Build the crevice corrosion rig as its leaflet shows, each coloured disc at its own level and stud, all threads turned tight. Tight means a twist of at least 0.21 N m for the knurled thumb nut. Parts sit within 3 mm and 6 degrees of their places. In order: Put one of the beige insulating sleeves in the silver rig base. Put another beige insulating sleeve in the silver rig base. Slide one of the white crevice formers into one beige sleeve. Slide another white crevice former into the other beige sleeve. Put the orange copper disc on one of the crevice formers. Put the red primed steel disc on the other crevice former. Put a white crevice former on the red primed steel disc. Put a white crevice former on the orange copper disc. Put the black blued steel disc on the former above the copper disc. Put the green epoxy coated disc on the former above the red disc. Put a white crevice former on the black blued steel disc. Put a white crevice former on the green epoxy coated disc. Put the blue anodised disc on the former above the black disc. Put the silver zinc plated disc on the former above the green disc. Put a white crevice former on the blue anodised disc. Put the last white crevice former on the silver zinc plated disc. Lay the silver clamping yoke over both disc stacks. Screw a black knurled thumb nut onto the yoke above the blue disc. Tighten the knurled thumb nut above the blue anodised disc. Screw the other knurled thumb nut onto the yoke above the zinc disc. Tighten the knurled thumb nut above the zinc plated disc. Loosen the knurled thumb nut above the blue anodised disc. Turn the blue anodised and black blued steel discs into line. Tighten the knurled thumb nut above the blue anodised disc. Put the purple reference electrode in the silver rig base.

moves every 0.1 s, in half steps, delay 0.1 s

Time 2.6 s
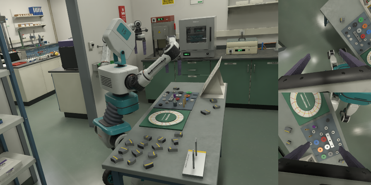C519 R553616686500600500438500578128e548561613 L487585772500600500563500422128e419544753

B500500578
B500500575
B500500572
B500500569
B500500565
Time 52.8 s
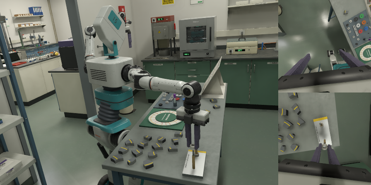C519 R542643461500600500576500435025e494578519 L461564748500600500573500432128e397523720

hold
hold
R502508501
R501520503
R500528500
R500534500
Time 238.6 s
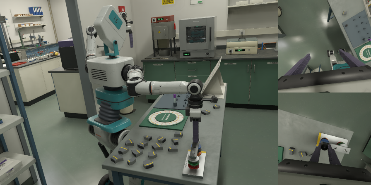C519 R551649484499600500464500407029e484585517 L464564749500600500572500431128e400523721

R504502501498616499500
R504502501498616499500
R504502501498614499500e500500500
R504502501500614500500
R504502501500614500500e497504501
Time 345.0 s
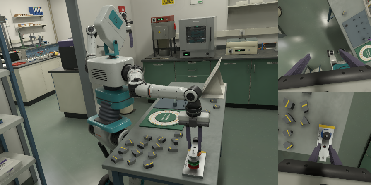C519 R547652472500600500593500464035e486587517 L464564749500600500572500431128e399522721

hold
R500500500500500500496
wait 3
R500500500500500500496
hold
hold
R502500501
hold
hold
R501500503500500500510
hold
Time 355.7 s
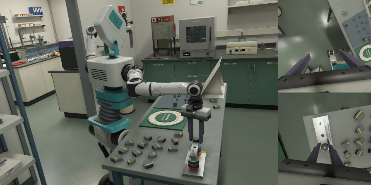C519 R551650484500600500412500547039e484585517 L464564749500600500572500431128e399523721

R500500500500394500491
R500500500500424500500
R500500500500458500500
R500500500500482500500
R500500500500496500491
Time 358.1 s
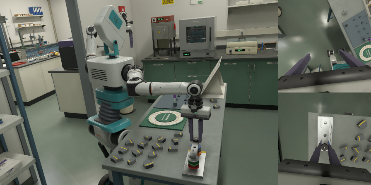C519 R551650484499600500411500545029e484586517 L464564749500600500572500431128e399522721

R502500501501540498500
R502500501500528500500
R502500501500510500500
hold
hold
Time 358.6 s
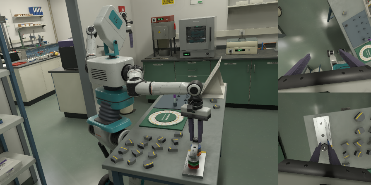C519 R551650484500600500421500561029e484585517 L464564749500600500572500431128e399522721

R502500501500522500500
R502500501500540500500
R502500501500528500500
R501500498
R501500498500504500500
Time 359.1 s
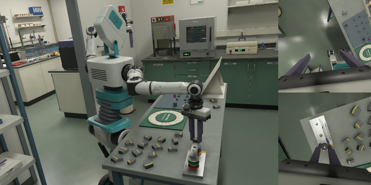C519 R551650485499600500433500575029e484585517 L464564749500600500572500431128e399522721

hold
hold
R501500498498522499500e496508501
R501500498498540499500
R501500498501528498500
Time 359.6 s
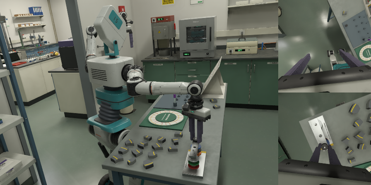C519 R551650484499600500440500580029e484585517 L464564749500600500572500431128e400523721

hold
R501500498500504500500
hold
R501500498500506500500
R501500498500524500500
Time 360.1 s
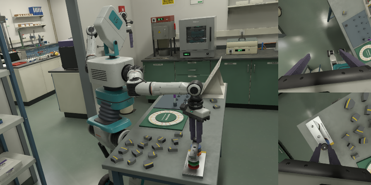C519 R551650484500600500449500586028e484586517 L464564749500600500572500431128e400523721

R501500498500540500500
R501500498498532499500
hold
hold
R501500498500502500513
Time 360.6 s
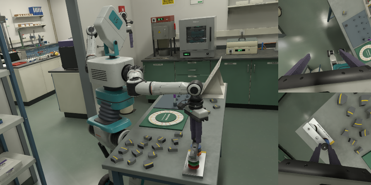C519 R551650484500600500467500594029e484585517 L464564749500600500572500431128e400523721

hold
hold
hold
hold
hold
hold
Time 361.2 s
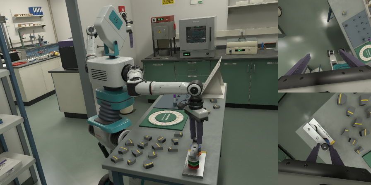C519 R551650484500600500468500595042e484585517 L465564749500600500572500431128e400523721

R499486502
R503470509
R512454533e497486501
R523442560500498500500e499482502
R533446586500490500500e506482502
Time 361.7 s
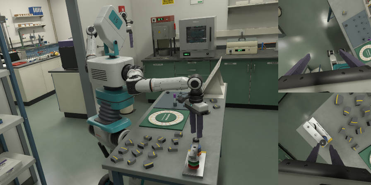C519 R554640491500600499467501594042e484582518 L464564749500600500572500431128e399522721

R539458607502480501500e518484502
R541470619502470501500e525490502
R539480624502464501500e531496502
R537488626502462501500e541498503
R532492626502462501500e544486506
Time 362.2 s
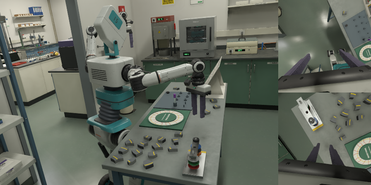C519 R565632524500600499442501582042e491579518 L464564749500600500572500431128e400523721

R530496628502462501500e547478509
R528500627502462501500e555482512
R525502628503460499500e560476517
R523504630503460499500
R519506630502462501500
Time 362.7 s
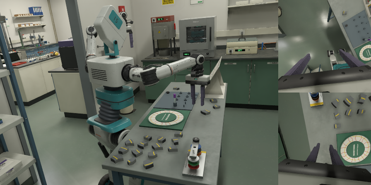C519 R572632559500600499416501555042e508573522 L464564749500600500572500431128e400523721

R517508630502462501500
R513510628502462501500
R508510629503462499500
R504512630503462499500
R501514631502462501500
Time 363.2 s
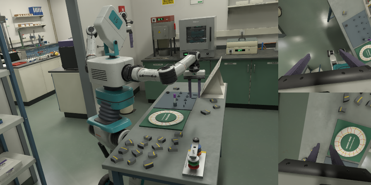C519 R575635595500600500402500521042e533580535 L464564749500600500572500431128e400523721

R498516630500462500500
R496516629500462500500
R492516628502462501500e571540599
R489518629503462499500
R486518628501460498500
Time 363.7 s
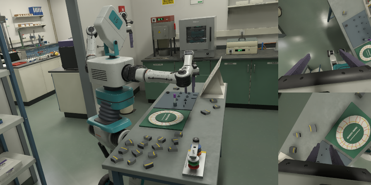C519 R574639631500600500401500484042e554593562 L465564749500600500572500431128e400523721

R482520627500460500500
R479520628503462499500
R475522627503462499500e518502607
R474524626503462499500e509498608
R472524625503462499500e499504611
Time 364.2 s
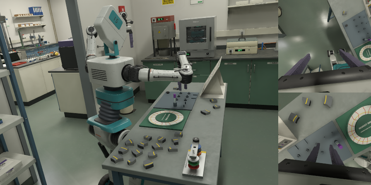C519 R569644663500600499412500452042e561597588 L465564749500600500572500431128e400523721

R468526624502462501500
R464526623502462501500
R463528620503462499500
R461530620503462499500
R458532617503462499500
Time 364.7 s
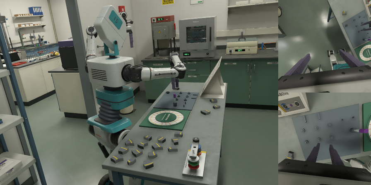C519 R558653700499600499439499421042e555598627 L465564749500600500572500431128e400523721

R459534613503464499500
R463532600503472499500
R470532581503484499500
R480528555
R489524534
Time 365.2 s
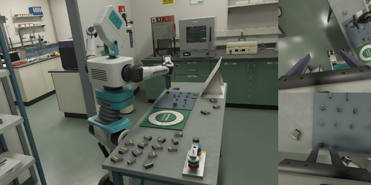C519 R548661724499600499457499410042e538597651 L464564749500600500572500431128e400523721

R497516516503500499500
R500508506
hold
hold
hold
R501514498502500501500
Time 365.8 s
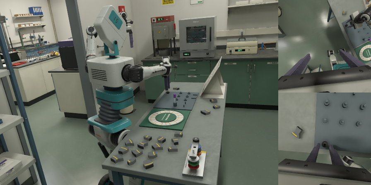C519 R547663726500600500457500410042e536598652 L465564749500600500572500431128e400523721

R500528500
R500538500
R500538500500500500480
R500526500
R500512500
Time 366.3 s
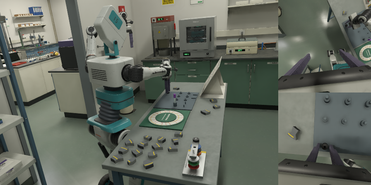C519 R547671726500600500457500410042e535601652 L464564749500600500572500431128e400523721

hold
hold
hold
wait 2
R501486498500500500490
R502472492
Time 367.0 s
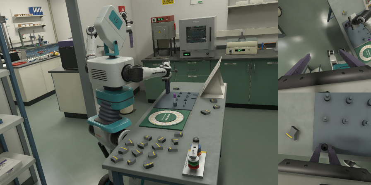C519 R547672726500600500457500410028e536602652 L465564749500600500572500431128e400523721

R512462470
R526458441500498500500
R538458409499490502500
R544462384499480502500
R547466370497472501500
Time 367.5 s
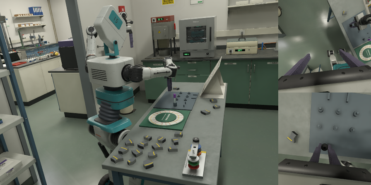C519 R554661711501600501462502407028e552600631 L465564749500600500572500431128e400523721

R545470363497466501500
R541474362497462501500
R540478359497460501500
R537478361497460503500
R533480359497460503500
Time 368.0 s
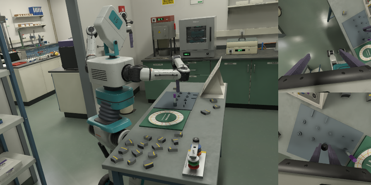C519 R564654677501600502491502400028e561598602 L465564749500600500572500431128e400523721

R529482358497460501500
R528482358498462499500
R524482356497462501500
R520484355497460501500
R516486354497460501500
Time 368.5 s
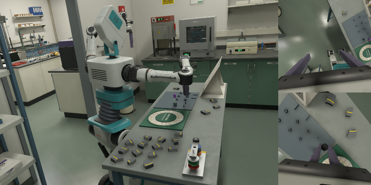C519 R572649638500600501528501404028e556593565 L465564749500600500572500431128e400523721

R512486354497462501500
R507486355497462501500
R505486356500462500500
R500486357500460500500e403472422
R497486356497460501500
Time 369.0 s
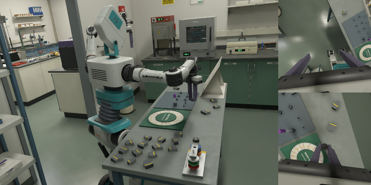C519 R575645598500600501561501421028e534583535 L465564749500600500572500431128e400523721

R492488356497462501500
R488490357497462501500
R486490357498460499500e410492466
R481492357498460499500e418498475
R477492358498462499500e426500482
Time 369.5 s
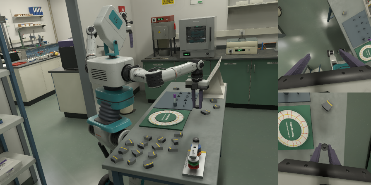C519 R572641558500600501586501449028e507578521 L464564749500600500572500431128e400523721

R474492359497462501500e437500488
R470494360497460501500e444500492
R466494360498460499500e451504495
R464494360498460499500e463506496
R461496361497460501500
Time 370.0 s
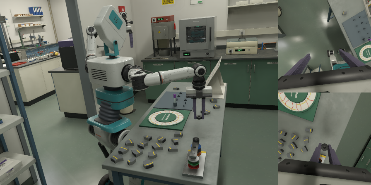C519 R563639515500600501599500487028e488579518 L464564749500600500572500431128e400523721

R457498362497462501500
R454500365497462501500
R452502371496460499500
R455504380496462499500e517506499
R460506398497472501500e529508501
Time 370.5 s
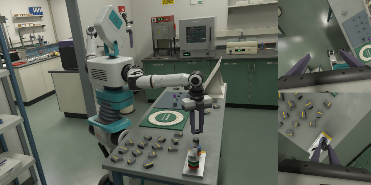C519 R551639482500600501598500520028e486579518 L464564749500600500572500431128e400523721

R470510419497484501500e535506503
R479512443496492501500
R488514465
R497510482
R502504494
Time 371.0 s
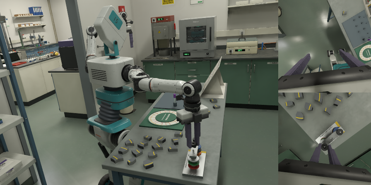C519 R542642462500600500594500534028e493581518 L464564749500600500572500431128e400523721

hold
hold
R500500500
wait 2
R502504501500490500500
R502508501503480499500
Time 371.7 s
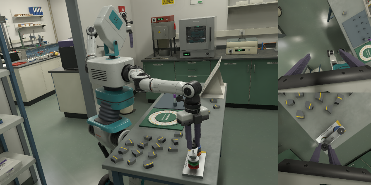C519 R542643461500600499594501534028e494581518 L465564749500600500572500431128e400523721

R500510500503476499500
R498512499500480500500
R498518499
R500524500500496500500
R502522501
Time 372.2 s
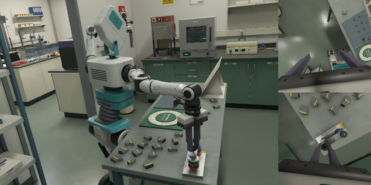C519 R542647461500600500587500549028e494583518 L464564749500600500572500431128e400523721

R502512501
R502504501
hold
hold
R503502499500548500500
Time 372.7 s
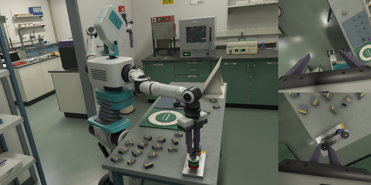C519 R542649461500600500587500550028e494584518 L464564749500600500572500431128e400523721

R503502499500598500500
R503502499498614499500
R503502499498610499500e496504499
R503502499500582500500
R503502499500552500500
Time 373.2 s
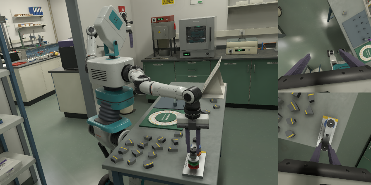C519 R542649461500600501592500462028e494584518 L464564749500600500572500431128e400523721

R501502498498540499500
R500502500498538499500
R500502500500538500500
R500502500500538500500
R500502500500538500500
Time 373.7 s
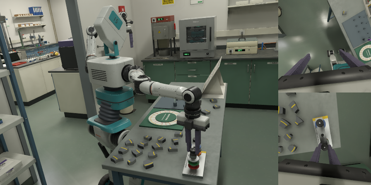C519 R542649461500600500572500430028e494584518 L464564749500600500572500431128e400523721

R500502500500536500500
R500502500500536500500
R500502500500538500500
R500502500500538500500
R500502500500542500500e496510501
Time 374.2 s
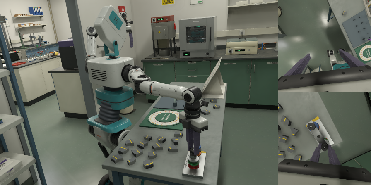C519 R542649461500600500543500410028e494583518 L464564749500600500572500431128e400523721

R500502500500570500500
R500502500500598500500
R500502500498610499500
R500502500498608499500
R500502500500582500500
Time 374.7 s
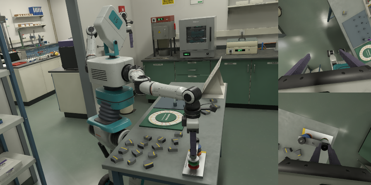C519 R543649461500600500458500409028e494584518 L464564749500600500572500431128e400523721

R499502502500552500500
R499502502500540500500
R499502502500538500500
R499502502500538500500
R499502502500536500500
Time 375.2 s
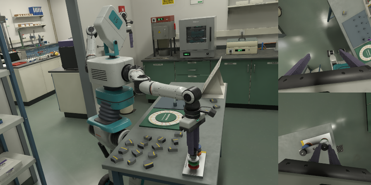C519 R542649461500600500424500435028e493583518 L464564749500600500572500431128e400523721

R501502503500536500500
R501502503500538500500
R501502503500538500500e501508498
R501502503500536500500
R501502503500536500500
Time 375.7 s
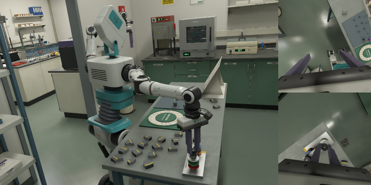C519 R542649461500600500406500466028e493584518 L464564749500600500572500431128e400522721

R501502503500542500500
R501502503500570500500
R501502503500598500500
R501502503500610500500
R501504503500612500500
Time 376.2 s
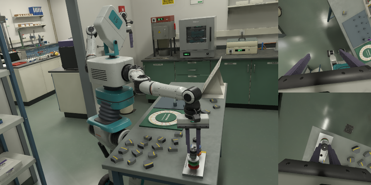C519 R542649461500600500404500529028e493583518 L464564749500600500572500431128e399522721

R501504503500614500500e500506500
R503504503500614500500
R504504501500614500500
R504504501501614498500
R504504501501612498500
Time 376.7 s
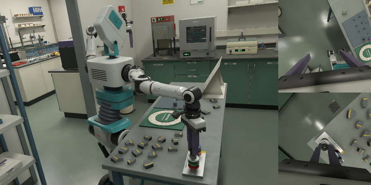C519 R542649461500600500492500600028e494583518 L464564749500600500572500431128e400523721

R504504501500606500511
R504504501500578500500
R504504501500544500500e497508501
R502502501500518500500
hold
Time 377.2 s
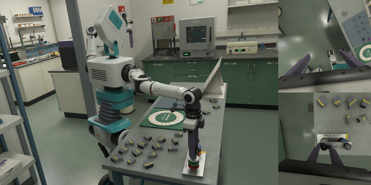C519 R543650461500600500551500586039e494584518 L465564749500600500572500431128e400523721

hold
hold
hold
hold
R500500500500452500500
R500500500500404500500
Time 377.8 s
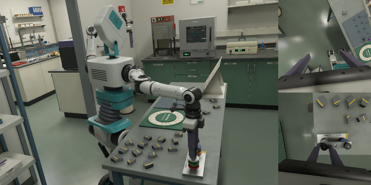C519 R543650461500600501538500593039e494584518 L465564749500600500572500431128e400523721

R500500500500388500500
R499500497500388500500
R499500497500386500500
R500500500501386498500
R500500500501386498500e496508499
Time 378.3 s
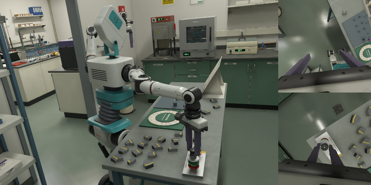C519 R542650461500600501436499577039e494583518 L465564749500600500572500431128e400523721

R500500500500388500500
R502500501500388500500
R500500500500386500500
R500500500500386500500
R500500500500386500500
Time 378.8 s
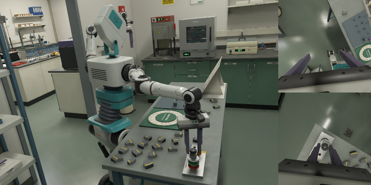C519 R543650461500600501401500490039e494584518 L465564749500600500572500431128e399522721

R500500500500386500500
R498500499500388500500e498504499
R500498500500388500500
R500498500500386500500
R500500500500386500500
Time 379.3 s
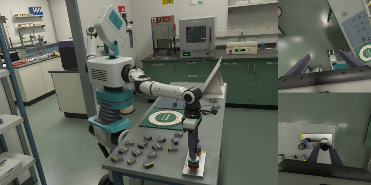C519 R543649461499600500463500407039e494584518 L465564749500600500572500431128e400523721

R500502500502388501500
R500500500502388501500e502510501
R502500501501386498500
R500500500501386498500
R500500500500386500500
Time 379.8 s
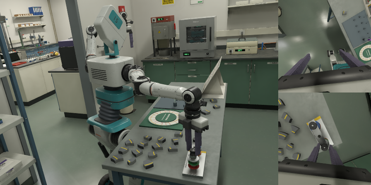C519 R543649461500600500573500431039e493585518 L464564749500600500572500431128e399522721

R500500500499386502500
R500500500499388502500
R500498500500388500500
R500498500502392501479
R500500500502422501500
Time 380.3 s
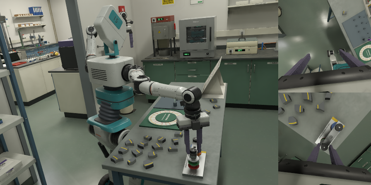C519 R542649461500600500598500521039e493584518 L464564749500600500572500431128e399522721

R500502500500456500500
R500500500500482500500
R500500500
hold
hold
hold
